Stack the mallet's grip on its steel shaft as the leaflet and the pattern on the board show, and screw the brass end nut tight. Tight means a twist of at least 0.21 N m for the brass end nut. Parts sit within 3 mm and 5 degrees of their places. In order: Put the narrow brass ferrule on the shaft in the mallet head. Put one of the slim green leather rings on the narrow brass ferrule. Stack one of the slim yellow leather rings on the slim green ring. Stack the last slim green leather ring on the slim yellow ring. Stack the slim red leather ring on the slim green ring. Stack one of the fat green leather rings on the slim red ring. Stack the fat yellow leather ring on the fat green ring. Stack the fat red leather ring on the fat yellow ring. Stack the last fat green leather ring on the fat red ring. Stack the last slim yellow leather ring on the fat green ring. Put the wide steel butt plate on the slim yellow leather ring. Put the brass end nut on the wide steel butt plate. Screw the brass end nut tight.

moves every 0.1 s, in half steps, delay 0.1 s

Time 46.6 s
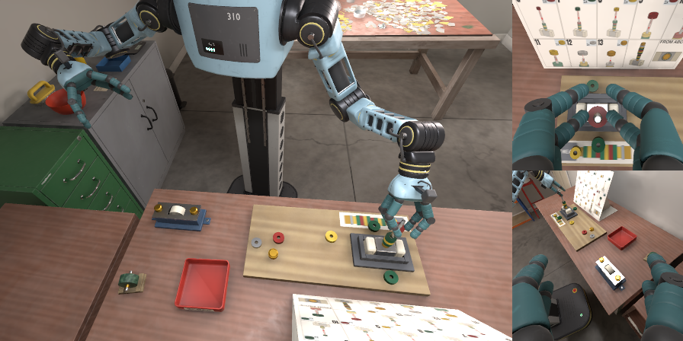C550 R395596389567555451435512425112t519434631i519566631m481566631r481434631e364596486 L579646322494582443401500511019t519517631i519482631m481482631r481519631e565626422

L500556503m500509498e486508511
L500530503
hold
Lr500491497
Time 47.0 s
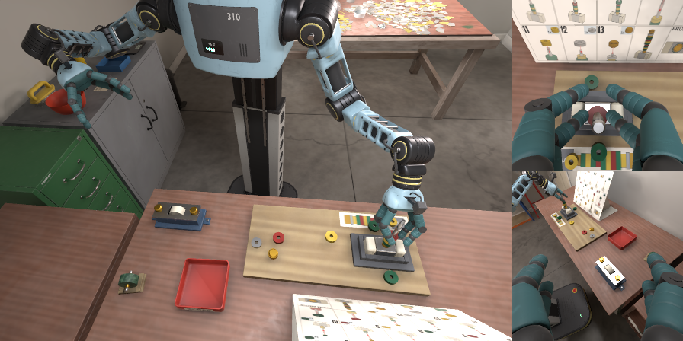C550 R395596389567555451435512425112t519434631i519566631m481566631r481434631e364596486 L579655322494582443401500511019t519517631i519482631m481481631r481518632e562627425

Lm500510497
hold
Lr500491497
Lt500512500i500489500m500498498r500503498
L502498501t500524500i500477500m500483499r500518499
L501496514t500532500i500468500m500468499r500533499
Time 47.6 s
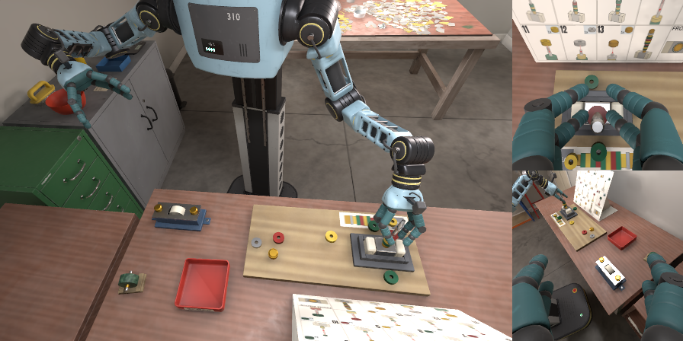C550 R395596389567555451435512425112t519434631i519566631m481566631r481434631e364596486 L578655322494582443401500511022t519519631i519481631m481481631r481519631e562627425

L505494535502502501500m500468500r500531500
L508504566503502500500m500480499r500520499
L510516593504502498500m500492499r500508499e484498577
L509544597506500499500m500498500r500502500e473498584
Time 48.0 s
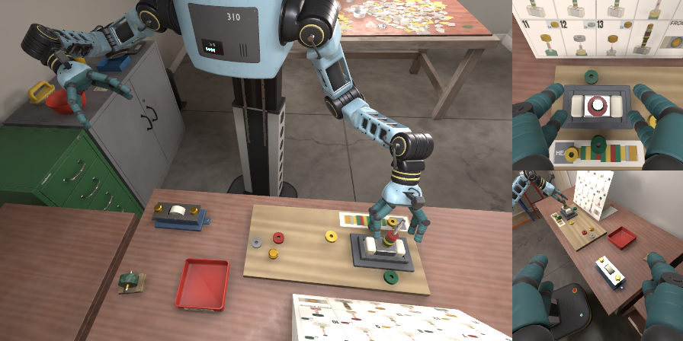C550 R395596389567555451435512425112t519434631i519566631m481566631r481434631e364596486 L579655327493582444401500512083t519550632i519451631m481451631r481549631e562627429

L507574583e466500570
L504592555e469500547
L500588528e475504524
L500564513e485504509
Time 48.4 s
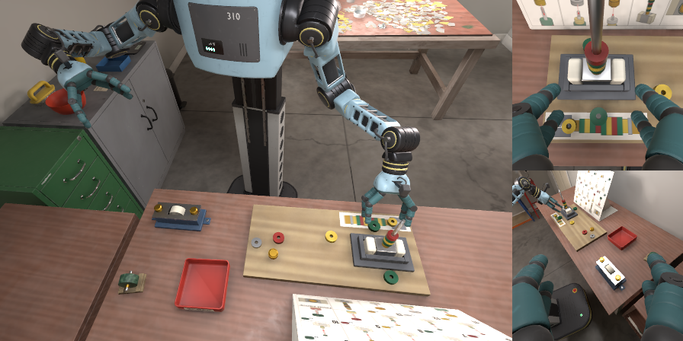C550 R395596389567555451435512425112t519434631i519566631m481566631r481434631e364596486 L580665341493584445401500512086t519551631i519449631m481449631r481551631e557627442

L499534504
L500512503
hold
hold
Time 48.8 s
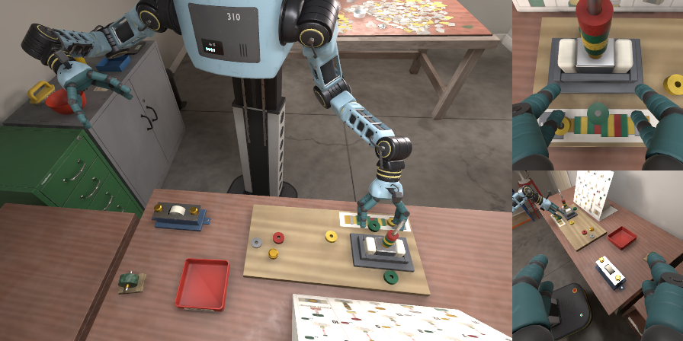C550 R395596389567555451435512425112t519434631i519566631m481566631r481434631e364596486 L580673342493584446401500512086t519551631i519449631m481449631r481551631e555628443

L500514500t500495500i500506500m500506500r500493500
L498530499t500489500i500512500m500512500r500487500
L498538499t500489500i500512500m500512500r500487500
L499536502t500489500i500512500m500512500r500488500
